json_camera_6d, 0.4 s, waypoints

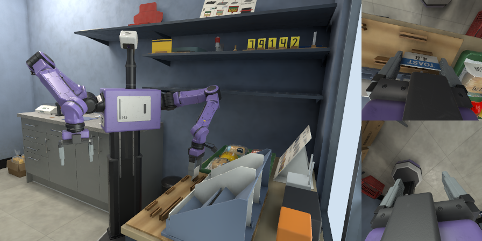R -422 160 906, -3 98 17, -88 5 -47, 94. L 75 260 1170, -10 97 20, 47 -14 87, 89. Base. Camera 1359, 3 -98 -17
{"right": {"position": [-0.422, 0.160, 0.906], "rotation": [0.469, 0.167, -0.867, -0.882, 0.054, -0.467], "gripper": 0.094}, "left": {"position": [0.075, 0.260, 1.170], "rotation": [-0.878, -0.179, 0.444, 0.470, -0.137, 0.872], "gripper": 0.089}, "base": [0.000, 0.000, 0.000]}

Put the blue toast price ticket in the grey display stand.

{"right": {"position": [-0.422, 0.159, 0.906], "rotation": [0.469, 0.167, -0.867, -0.882, 0.055, -0.467], "gripper": 0.094}, "left": {"position": [0.107, 0.204, 1.187], "rotation": [-0.930, -0.148, 0.336, 0.358, -0.164, 0.919], "gripper": 0.080}, "base": [0.000, 0.000, 0.000]}
